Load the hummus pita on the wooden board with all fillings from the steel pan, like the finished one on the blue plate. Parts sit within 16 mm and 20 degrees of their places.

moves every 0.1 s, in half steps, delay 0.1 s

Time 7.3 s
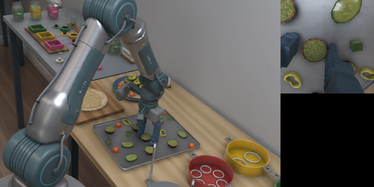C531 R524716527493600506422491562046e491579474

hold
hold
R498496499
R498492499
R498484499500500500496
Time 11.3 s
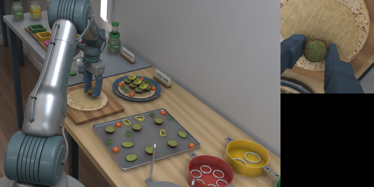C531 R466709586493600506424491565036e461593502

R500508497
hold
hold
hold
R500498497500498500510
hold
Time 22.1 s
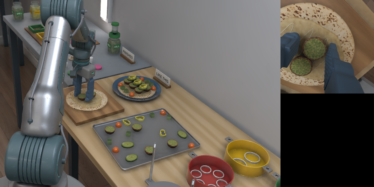C531 R457707579493600504416492554046e457588497

R508448486
R519458472
R535472449
R549480431
R557490417
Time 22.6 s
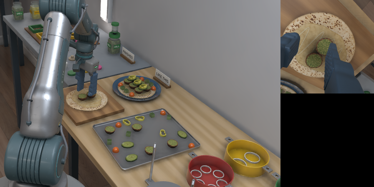C531 R463698570493600505416492554046e460580488

R560494413
R561498411500500500500
R562500414
R560510413
R559520414
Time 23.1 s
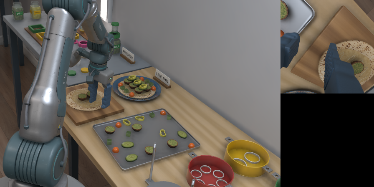C531 R479698549492600505416491554046e466572475

R553534425
R545544436
R531542456
R519530472
R508514486
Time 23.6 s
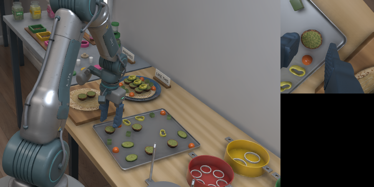C531 R489708535492600505416491554046e471572473

hold
R500498497
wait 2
R500508497
R500518497
R498524499
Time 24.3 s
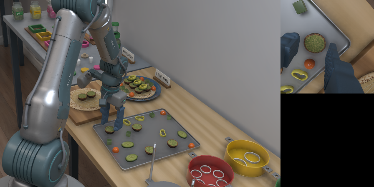C531 R489710534493600505416491554046e472573474

R498524499
R501520496
R502514497
hold
hold
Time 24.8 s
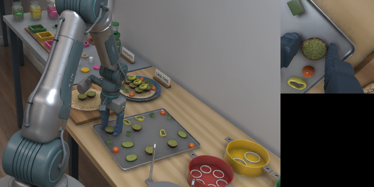C531 R489716534493600505416491554046e473575478

hold
R501498496500500500489
hold
hold
hold
R500496500500500500493
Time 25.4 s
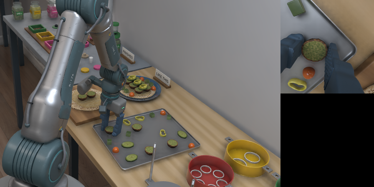C531 R489716534493600505416491554038e473575478

R500492500
R500482497
R500464497500500500506
R498444499
R494430511500494500500
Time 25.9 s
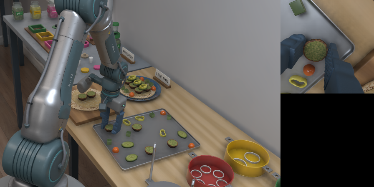C531 R489711534493600505416492554037e472572474

R485426524500488500500
R473442550500482500500
R460462570500476500500
R454484585499472502500
R450492590502472501500
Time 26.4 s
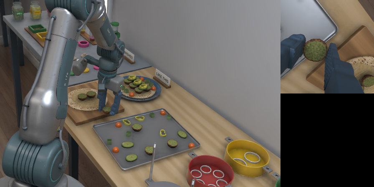C531 R483697546493600503409492541037e467572475

R450498590502474501500
R450496587502472501500
R451498589502472501500
R451498589502472501500
R451502589502474501500
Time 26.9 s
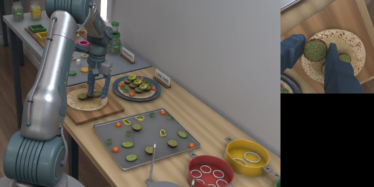C531 R471697569492600501402492518037e463583491

R453506587502474501500
R458512576502474501500
R465516564502476501500
R476514542504482501500
R485510526503488500500
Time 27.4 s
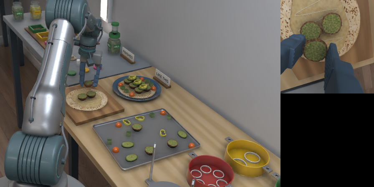C531 R460701589492600498400491496037e459596504

R493502510502494501500
hold
hold
hold
hold
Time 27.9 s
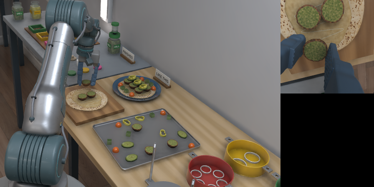C531 R458702591491600499401491492037e458597505

R501510498
R501520498501500498500
R501528498
R500528497
R501524496
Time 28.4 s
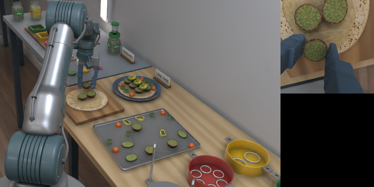C531 R459707592492600499401492492037e458600507

R501514496
R501504498
hold
hold
R501496496
hold
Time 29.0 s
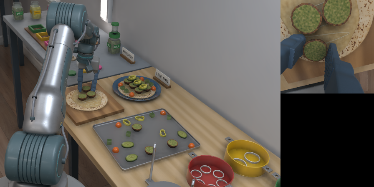C531 R459710592492600499401492492037e458601508

R500496497500500500510
R500496497500500500509
hold
hold
hold
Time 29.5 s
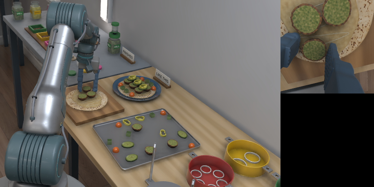C531 R459709591492600499401492492046e458600507

hold
R500494497
R500488497
R498474499
R500454497
R504446491
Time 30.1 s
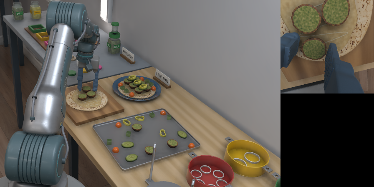C531 R458706592492600499401492492046e458599506

R514452481
R532466467
R553478449
R567486433
R575492423
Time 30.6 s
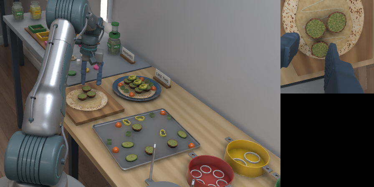C531 R466698584492600499401492492046e462590498

R576496422
R576498425
R576498425
R576498425
R576496422
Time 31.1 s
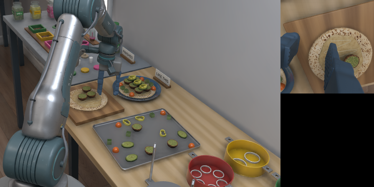C531 R485697565491600500401491491046e471581487

R576496425
R575504423
R576516425
R571528428
R562540437
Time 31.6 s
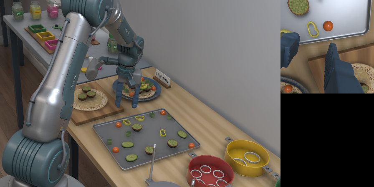C531 R505700546491600500401491491046e479577478

R546544452
R531538468
R516524482
hold
hold
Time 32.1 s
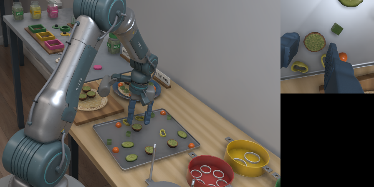C531 R514709537491600499401491491046e484579478

hold
hold
hold
R498498499
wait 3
R500508500
R500518500
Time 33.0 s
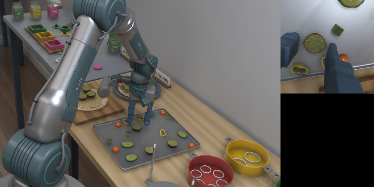C531 R514709538492600499401492491046e484579479

R498526499
R500524497
R500520497
R501514498
hold
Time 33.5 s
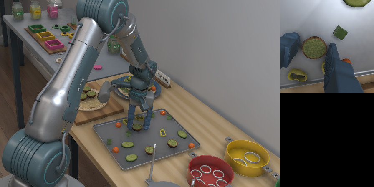C531 R514715538492600499401492491046e486582482

R501500498
hold
hold
R500498497500502500488
hold
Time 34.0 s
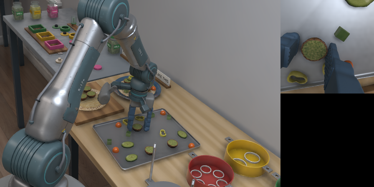C531 R514716538492600499401492492046e486582482

hold
hold
R498496499
R498490499
R500482500502500501495
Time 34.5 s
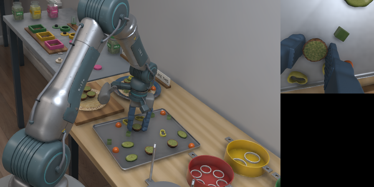C531 R514715538492600499401492492037e486582482

R501468498
R498452499500498500500
R486434505
R470424513500498500500
R445436527500496500500
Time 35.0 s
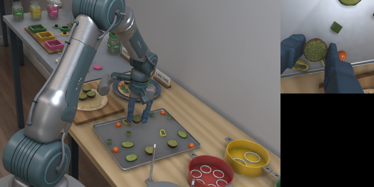C531 R511703539492600499401492491037e481576476

R423458540500494500500
R409482549500492500500
R402494551499494502500
R402498551500494503500
R402498551502494501500
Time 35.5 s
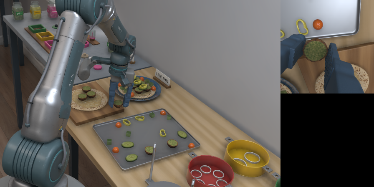C531 R489698551492600498401492486037e471576480

R403502550502492501500
R405508547502494501500
R416514542502494501500
R431514536502494501500
R452514524
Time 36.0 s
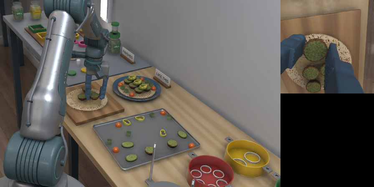C531 R467700563493600498402492480037e461580488

R469510514502498501500
R486504505
hold
hold
hold
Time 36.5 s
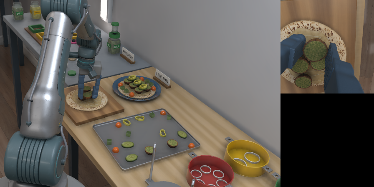C531 R463702566492600498402492479037e460582490

hold
hold
R502498497
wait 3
R501508496
R501520496
R502528497
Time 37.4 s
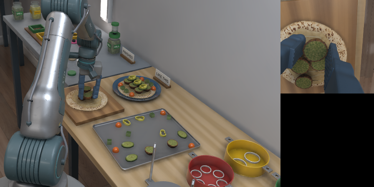C531 R463703565492600498402492479037e460582491

R501528498
R500522497
R500512497
R500504497
hold
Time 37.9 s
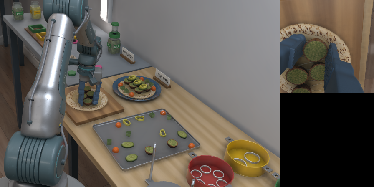C531 R463709565492600498402492479037e460584493

hold
hold
R501498496499498502510
R501498496499498502509
R501496498500500500500
hold
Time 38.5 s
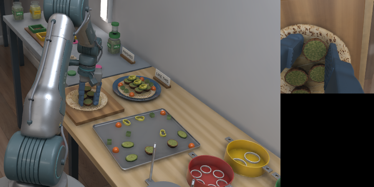C531 R463710565491600498403491479046e461585493

R500494497
R498490496
R498474496
R500454497
R506446495502504501500
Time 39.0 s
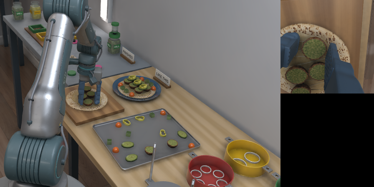C531 R463707565492600498403491479046e460583491

R521452488500512500500
R545466476500520500500
R573478462500530500500
R593488452500536500500
R602494447500538500500
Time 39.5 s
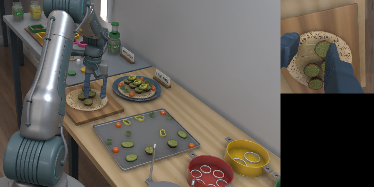C531 R474698560491600500400491495046e466577483

R602496447500538500500
R603496445500538500500
R604498448498538499500
R605498446498538499500
R604498448500538497500
